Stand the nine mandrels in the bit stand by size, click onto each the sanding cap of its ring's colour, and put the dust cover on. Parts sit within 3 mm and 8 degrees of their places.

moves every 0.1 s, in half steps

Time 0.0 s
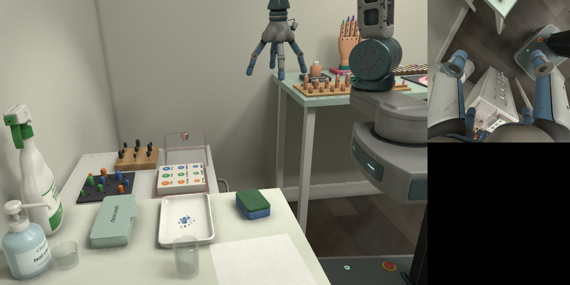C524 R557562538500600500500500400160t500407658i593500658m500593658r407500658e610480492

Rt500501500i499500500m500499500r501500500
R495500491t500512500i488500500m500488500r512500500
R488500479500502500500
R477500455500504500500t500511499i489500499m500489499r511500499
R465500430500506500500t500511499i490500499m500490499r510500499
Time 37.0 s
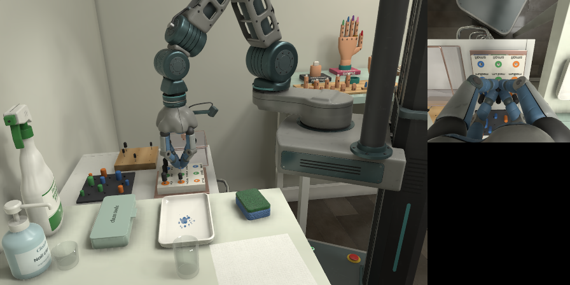C524 R479605454500600500437500423005t500488657i511500658m500512657r486500657e521486479

R502508499
hold
hold
Ri484500491m499486492r516500491
R500500500
R500508500
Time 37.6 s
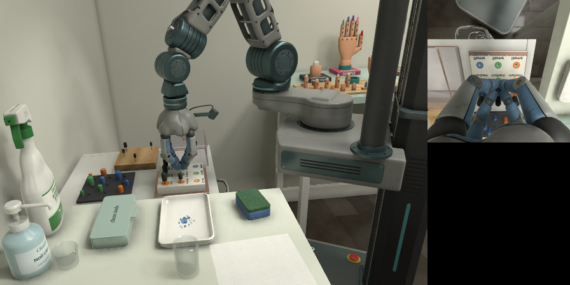C524 R479606454500600500437500423005t500488657i511500658m500512657r487500657e520487479

R500516500
R500516500502500499500
R500510500t500506497i488500494m499489495r512500494
Rt500502499i496500498m500496498r504500498
R500496500t500499500i501500500m500501500r499500500
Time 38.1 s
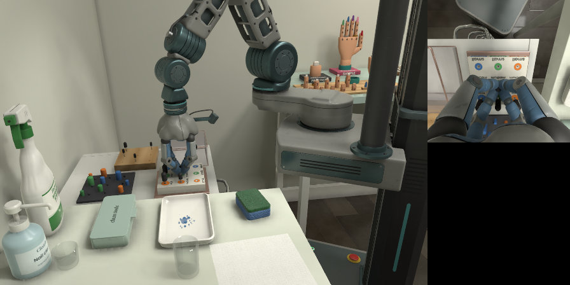C524 R479609454500600500437500423006t500487657i511500658m500512657r486500657e518488477

R500480500t500497500i503500500m500503500r497500500
R497464503t500495500i505500500m500505500r495500500
R480448520t500491500i511500499m500509499r492500499
R460440541t500494501i509500500m500507500r494500500
R441456558
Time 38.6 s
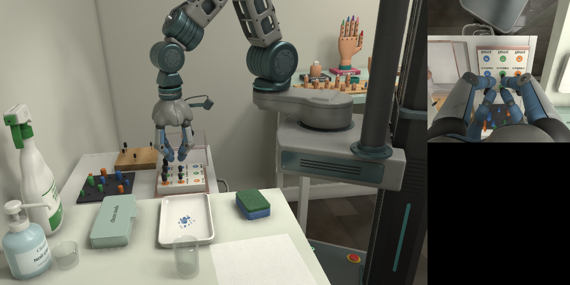C524 R474598458500600500437500423023t500479657i520500658m500520657r479500657e523485483

R427480572i502500500
R420496579
R421500581500502500500
R420500579
R420500579
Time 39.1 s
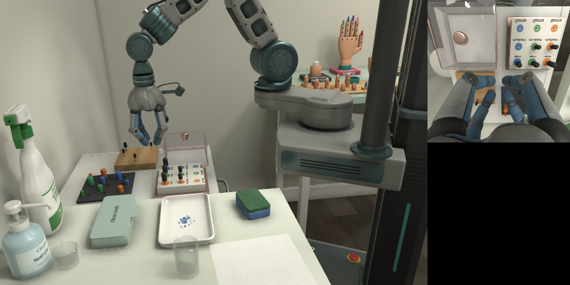C524 R454596478501600500436500423024t500478658i522500658m500522657r478500657e512490490

R420500579
R420500579501502502500
R422504576
R427506572
R446508554
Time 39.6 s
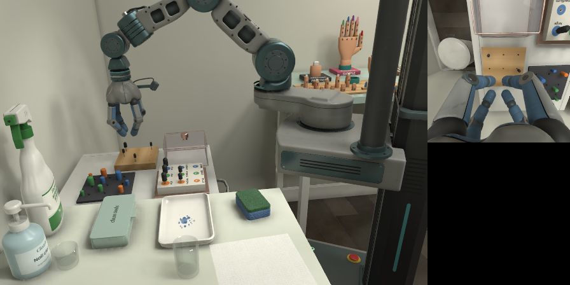C524 R433596499501600500436500424024t500478658i522500658m500522657r478500657e498501497

R466510534
R482508515
hold
hold
hold
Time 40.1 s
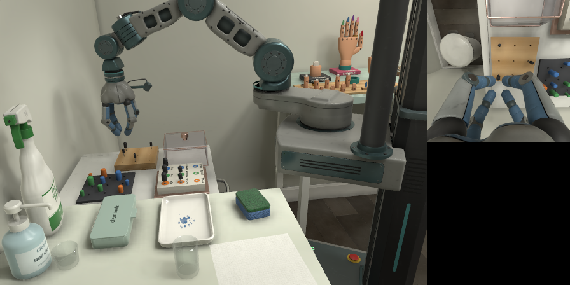C524 R428598503500600500435500424024t500478658i522500658m500522657r478500657e494505499

hold
R500516500
R500532500
R500548500500502500500
R500552500t500506500i495500500m500496500r505500500
